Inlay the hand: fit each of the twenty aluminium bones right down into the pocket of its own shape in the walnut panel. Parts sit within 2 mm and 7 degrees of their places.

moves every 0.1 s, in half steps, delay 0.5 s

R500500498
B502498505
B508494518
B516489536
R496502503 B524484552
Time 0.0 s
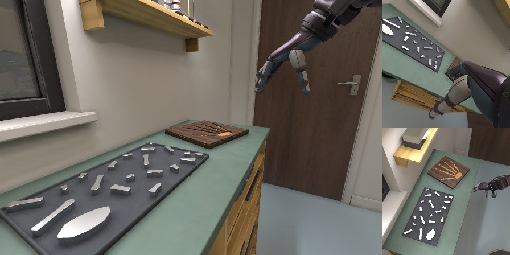C515 R548508354500600500426500567080t513490603i518589604m503590605r489590602l476588586e633464347

B529480563
B532478569
B531479568
B527482560
B522485548
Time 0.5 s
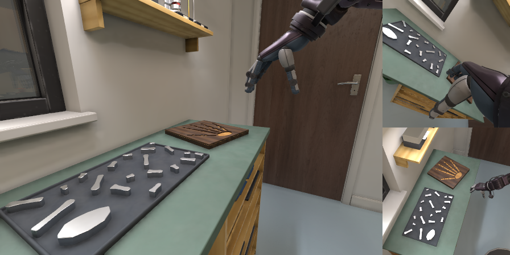C515 R539507354500600500421500562080t513490603i518589604m503590605r489590602l476588586e626464352

B515490533
B507495515
B504495512
B507489524
B514481543
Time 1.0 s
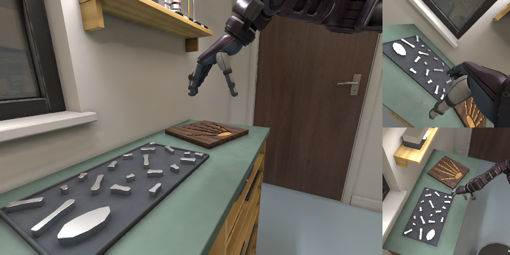C515 R506508353500600500409500542080t513490603i518589604m503590605r489590602l476588586e593464370

B519474558
B523470566
B524469569
B522471565
B518475555
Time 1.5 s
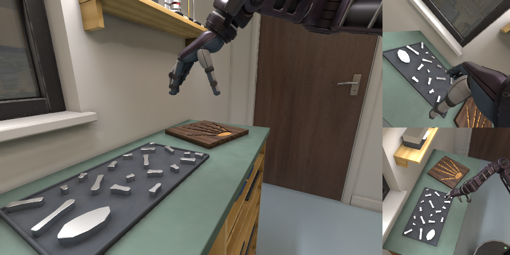C515 R497507349500600500406499534080t513490603i518589604m503590605r489590602l476588586e580464375

B514481542
B508490524
B503495512
B502492516
B504482533
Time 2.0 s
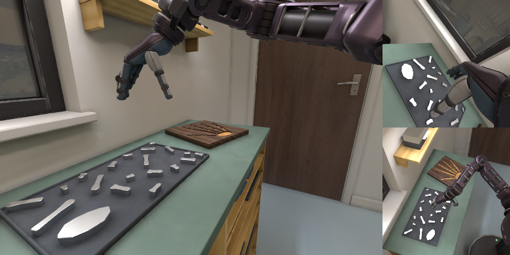C515 R472508342500600500401500512080t513490603i518589604m503590605r489590602l476588586e548464384

B508473551
B511466563
B512463569
B512464567
B510468560
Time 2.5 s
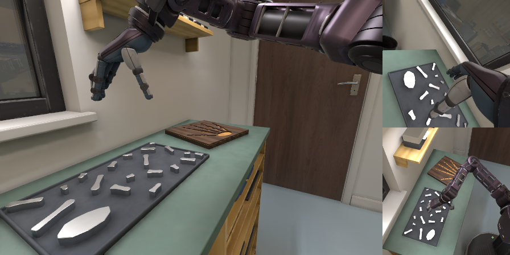C515 R464507336500600500400500503080t513490603i518589604m503590605r489590602l476588586e534464386

B508474549
B505483534
B503493514
hold
hold
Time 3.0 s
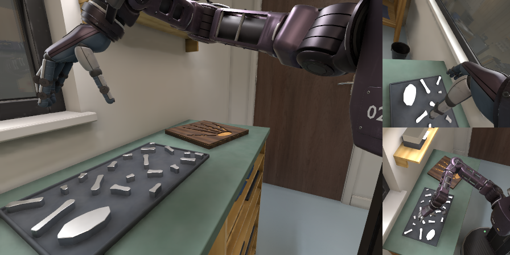C515 R449508325500600500402500481080t513490603i518589604m503590605r489590602l476588586e508464388

hold
hold
hold
hold
hold
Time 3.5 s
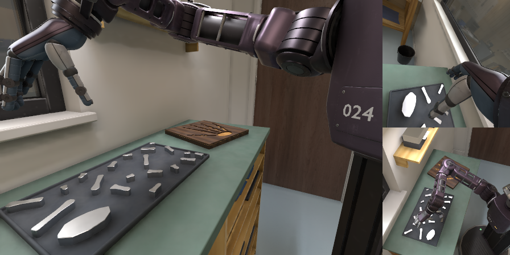C515 R445507318500600500404500473080t513490603i518589604m503590605r489590602l476588586e495464387

hold
Ri499500500m500494500r500499500
Ri497500500m500472495r500483501l501493503
Ri496500500m501453477r501456489l503469505
Ri496500500m502455463r502446464l506449489
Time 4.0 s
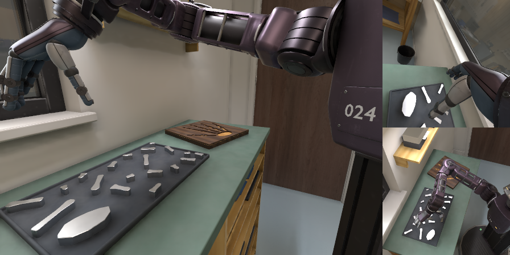C515 R445508319500600500404500473080t513490603i518589604m503590605r489590602l476588586e496464387

Rm502474466r502462455l505453465
Rr501485464l503474460
Rm500498492l501494475
Rm500499495r500500496
R502500500t500505501i500495501m500500496r500500498l501501497
R498508502500498500500t500511501i500488501
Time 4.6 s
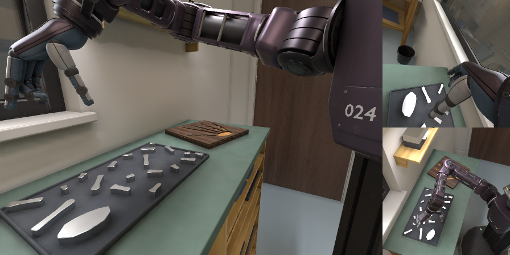C515 R445508319500600500404500473065t513490603i514589604m504545586r490548592l478558591e496464387

R491518508498494500500t500514501i500488501
R481536518496488499500t500513500i500492499l500500499
R471556529495480497500t500512500i500492499
R462578541493474497500t500513500i500490500
R455592548491468498500t500512500i500488500
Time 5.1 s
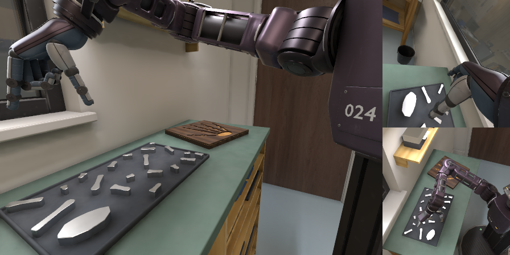C515 R445508319500600500404500473058t513490603i513586605m505536563r491533557l482532552e496464387

R452598553491466496500t500504500i500496500
R452600553491466496500t501516497i501484497m500500498r500501498l500500498
R454600553491466496500t500502500i500497500m500499500r500501500l501500500
R455598550491466496500t500502500i500496500m500500501
R462584543493470497500t499496501i499504501m500500501r500500501l500500501
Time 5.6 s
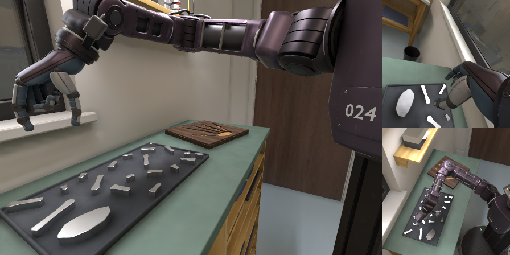C515 R439519325502600497408501460031t513510605i513570605m505537562r491533555l482533550e497472392

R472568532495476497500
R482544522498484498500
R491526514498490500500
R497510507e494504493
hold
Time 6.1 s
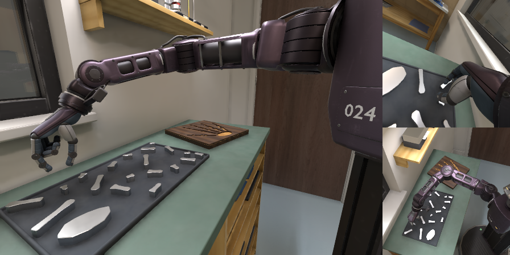C515 R427544338509599490424501435014t513521604i513558605m505536562r491534555l482533550e495486391

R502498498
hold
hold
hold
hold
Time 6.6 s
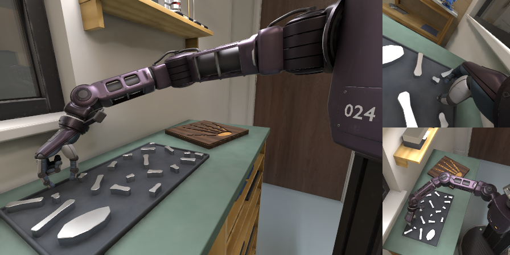C515 R422555343513598488433500426017t513519604i513560605m505537562r492534555l482533550e491494386

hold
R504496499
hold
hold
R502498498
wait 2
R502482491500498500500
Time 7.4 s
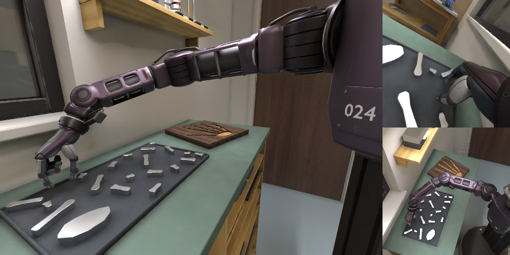C515 R422555343512599488433500426017t513519604i513560605m505537562r492534555l482533550e491494386

R504470481500496500500
R505470464500494500500
R508484449500494500500
R508506441502492500500
R507520445500492500500
R505524458500494500500
R504516473
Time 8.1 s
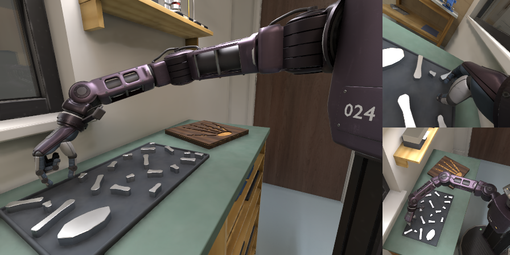C515 R422552342512599488434500425017t513519604i513560605m505537562r492534555l482533550e491492386

R503508487500498500500
hold
hold
hold
hold
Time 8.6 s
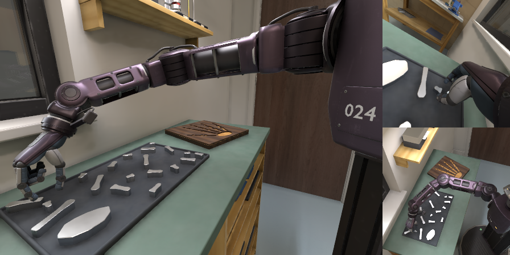C515 R423554330513599490438500421017t513519604i513560605m505537562r492534555l482533550e488493381

R502514500t500505500i500495500
R502526500
R502524500t500505500i500495500
R502512500t500504500i500495500
R502504500t500504500i500495500
Rt500504500i500495500
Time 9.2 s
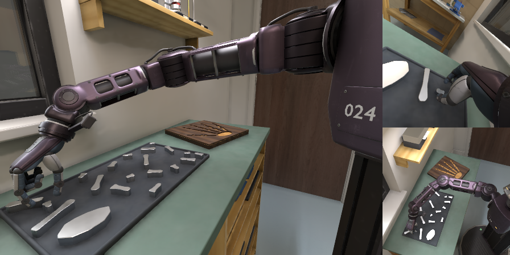C515 R423555328514599490439500421017t513519604i513560605m505537562r492534555l482533550e487494380

Rt500504500i501495500
Rt500504500i501495500
Rt500504500i501495500
Rt500501499i500498499
R502488500t500503498i500496498m500500499r500500499l501500499
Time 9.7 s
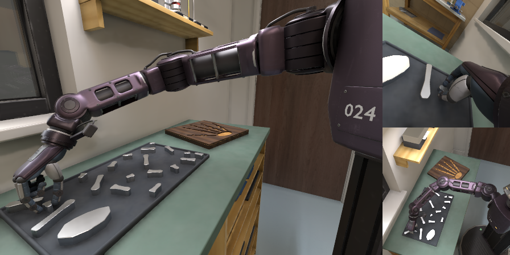C515 R423560328514599490439500421006t513526604i513552605m505537562r492534555l482533550e487497380

R504478501500502500500m500500498r500500498l501500498e502480508
R508466509500506500500t501506499i501495499m500500497
R514462519500514500500r500500498
R525458542500526500500
R538460566500540500500t500505499m500500499r500501498l500501499
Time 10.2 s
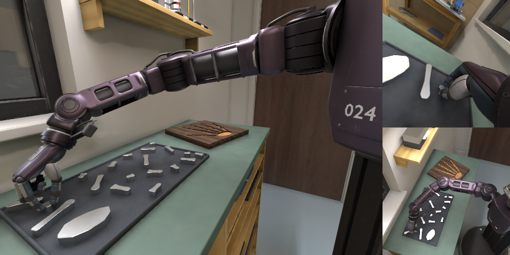C515 R423560328514599490439500421001t513529605i514548606m505537562r492534555l482533550e487497380

R551464589500556500500
R561468606500568500500
R567476613500572500500
R567486613500572500500
R567494613500574498500
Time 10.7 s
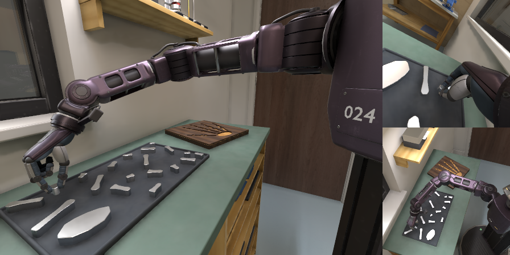C515 R426551335512599488429500430001t513529605i514548606m505537559r492534553l482533548e491490386

R567498615500576498500
R567498615502576500500
R565500615502574500500
R565500613502574498500
R565500615502574498500
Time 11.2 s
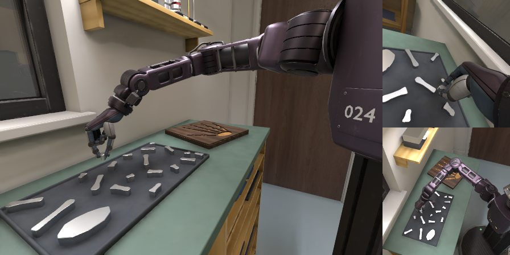C515 R441545362503599483402499480001t512529605i514548606m505537559r492535552l482534547e515486408

R565500613502574498500e573522505
R567500615502574498500e566524501
R567500613500574498500e557506500
R567500613502574498500e541476502
R567500613502576498500e527456502
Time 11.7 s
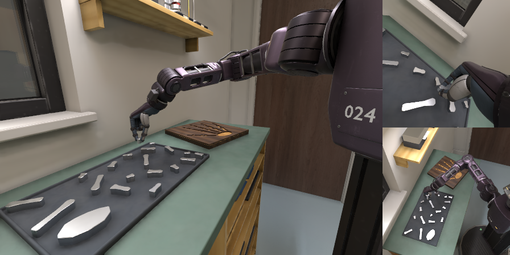C515 R457545391492598484410500544001t512529604i514548606m505537559r492535552l482534547e540492417

R564500611502576498500t502505499m500500499e515444503
R567500613502576498500
R564500611502574500500
R564500609502574500500
R566498611502574498500
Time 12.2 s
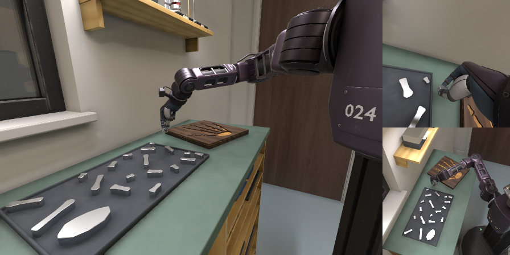C515 R473545419485598491453500588001t512529604i514548606m505537559r492535552l482534547e557494417

R566498609502574498500
R563498607500574498500
R561500608500574500500
R561502608502572500500
R554514593502564500500
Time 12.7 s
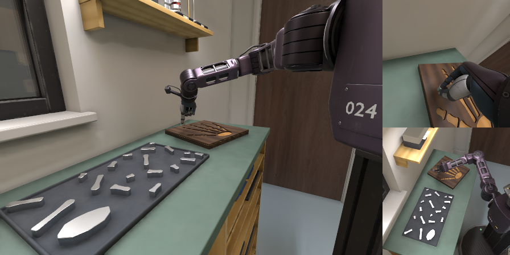C515 R489545448483598503516500599001t514529605i514548606m505537558r492535552l482534547e560487417

R542524575502552498500
R526524548502534498500
R514516528502520500500
R506508511500510500500e460498494
hold
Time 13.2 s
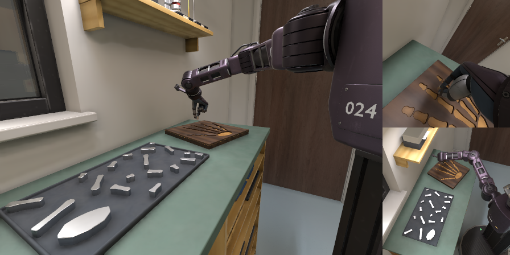C515 R506546476488599512571501570001t514529605i514548606m505537558r492535552l482534547e552486418

hold
Rt500504499
R499498496502500500500
Re487496497
hold
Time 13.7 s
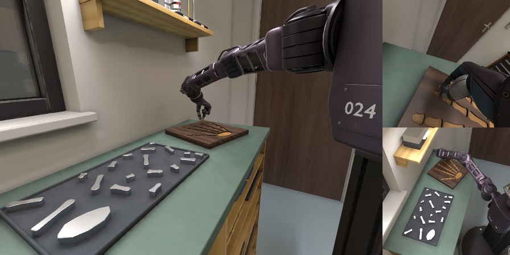C515 R511551486491599514585500552001t514529605i514548606m505537558r492535552l482534547e537488416

Re487496497
Re487496497
Re487496497
Re487496497
Re487496497
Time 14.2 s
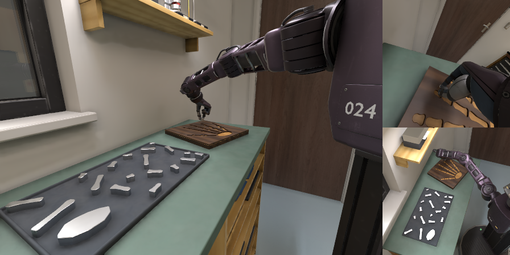C515 R511551486491599515586500552001t513529605i514548606m505537558r492535552l482534547e536487416

Re487496497
Re487496497
Re487496497
Re487496497
hold
R501500494
hold
R501498494
hold
hold
Re487496497
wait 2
R499510496500502498500
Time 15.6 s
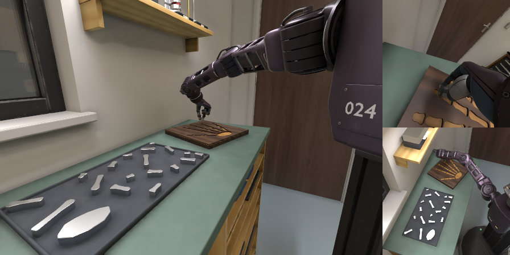C515 R511551486491599515585500552001t513529605i514548606m505537558r492535552l482534547e536487416

R499522496499506496500
R497524496
R499516496
R501508496
R503504495
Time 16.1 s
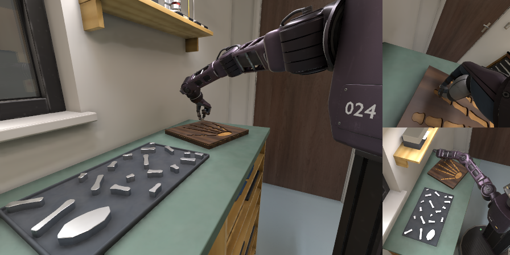C515 R511551486491599515586500552001t513529605i514548606m505537558r492535552l482534547e536487416

hold
hold
hold
hold
hold
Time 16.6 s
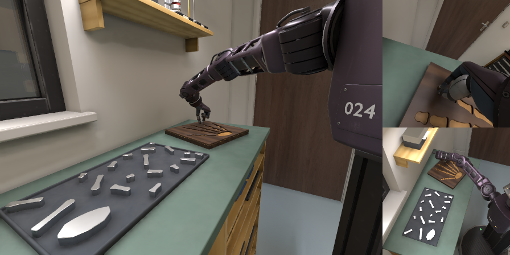C515 R511556486493599515587498550001t513529605i514548606m505537558r492535552l482534547e531490414

R501498494t500502499i500497499
R501500494t501500500i500499500
Rt500498500i500502500
R499498496t500496500i500504500
R499496496t499489500i499511499m500500501r500500501l500500501
R499494496t499485499i499513499m500500502r500500502
R501486496t499489500i499510500m500499503
R501476496t500497500i500504500r500500502l500500501
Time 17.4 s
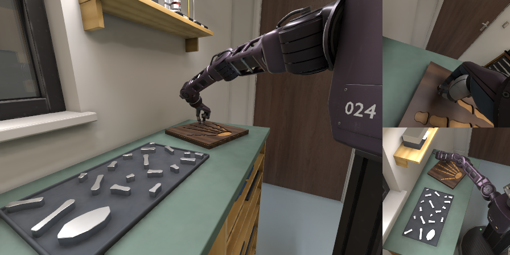C515 R511556486493599515587498550001t513529605i513548606m505537558r492535552l482534547e530490414

R500466492500494500500m500500502l500500501
R495462487500486500500i500499500
R492466479498474498500m500501501r500499501
R484474471498460498500t500501500
R475484460497444496500m500500501e554458505
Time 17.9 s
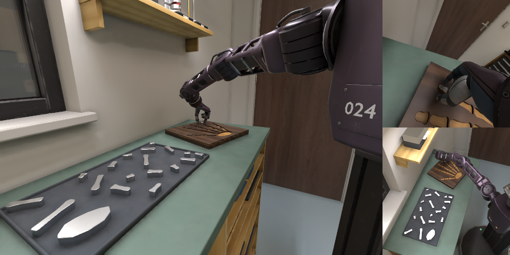C515 R511556486493599515587499550020t513516604i513561605m505537560r492535553l482534548e531490414

R472492453495434497500e549454502
R469498449495428495500l500499501e545460499
R467500450495428495500e541478500
R467500450497428495500
R467500450497428495500
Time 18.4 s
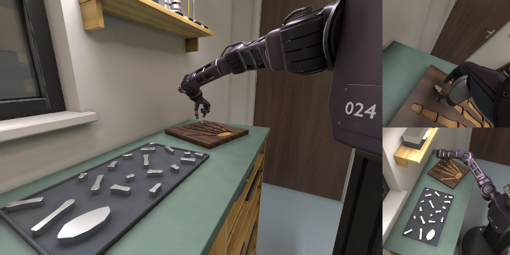C515 R509548482492599512577498564019t513517605i513561606m505537562r492534555l482534549e542484417

R467498448497428495500l501500500
R467498448499428494500
R467498450499428494500
R467500450499428494500
R465498448501428496500
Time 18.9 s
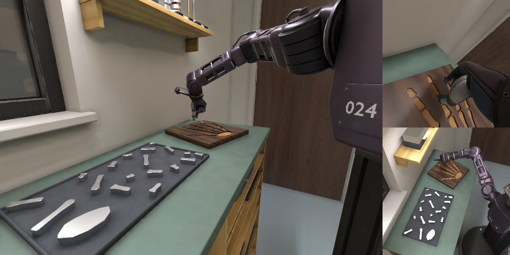C515 R501547471492600504527499596019t513517605i513561606m505536562r492534555l482533550e554475417

R467500448501428496500
R467500448503428495500
R467500448504428497500e493488497
R467498448504428497500e487490499
R467498448504428497500e484494499
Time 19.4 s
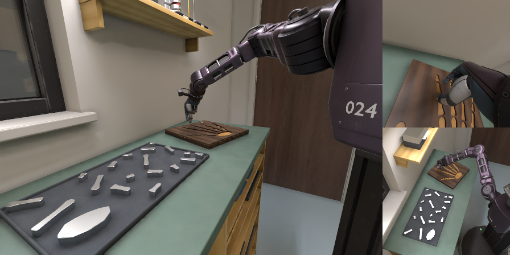C515 R493547458497600499465500594019t513517605i513561606m505536562r492534555l482533550e560471416

R468500445504428497500e489514504
R468500445505428497500e502538508
R468500443506426499500
R468500445504426501500
R468498445504424501500
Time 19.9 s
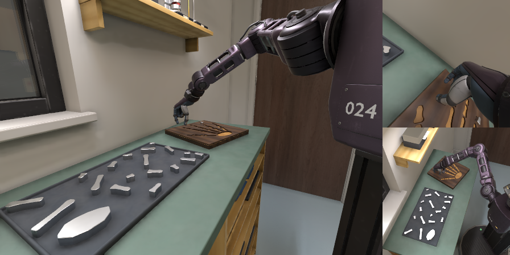C515 R485547445501600501416500555019t513517605i513561606m505536562r492534555l482533550e559468415

R468498445506424501500
R469500447506426501500
R469500447505428503500
R470500445505426503500
R470498447505428503500
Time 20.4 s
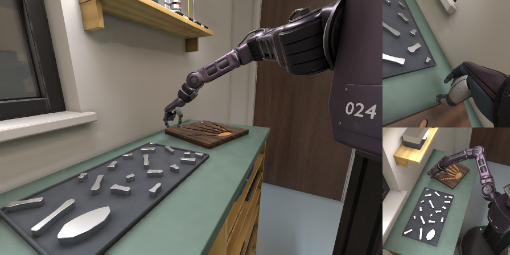C515 R477547433500600505400500496019t513517605i513561606m505536562r492534555l482533550e559476417

R470498447505426505500
R471502449503428505500
R471514449503426505500
R471526451501430504500
R474532456501438504500
